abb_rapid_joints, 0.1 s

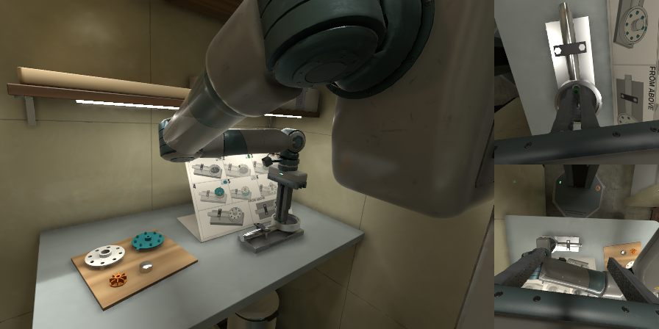R joints 136 10 -102 121 131 -68 98, 356 37 433, -1 -1 -100, 1 100 -1, 128. L joints 66 5 -92 106 66 -93 16, 432 -89 68, 0 0 -100, 99 10 0, 11. Torso joints 836. Base. Camera -113 429 406, 81 -54 -22, -54 -84 8
T_ROB_R: MoveAbsJ [135.9,9.8,-101.9,120.9,130.8,-67.6,97.9], vmax, fine, tool0;
T_ROB_R: g_MoveTo 128.0;
T_ROB_L: MoveAbsJ [65.9,5.3,-91.7,106.3,65.8,-93.1,16.5], vmax, fine, tool0;
T_ROB_L: g_MoveTo 11.1;
Set_torso [835.6];
Set_base [0.0,0.0,0.0];

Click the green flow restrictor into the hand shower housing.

T_ROB_L: MoveAbsJ [65.5,5.4,-92.1,106.0,65.1,-92.6,16.2], vmax, fine, tool0;
T_ROB_L: g_MoveTo 0.0;
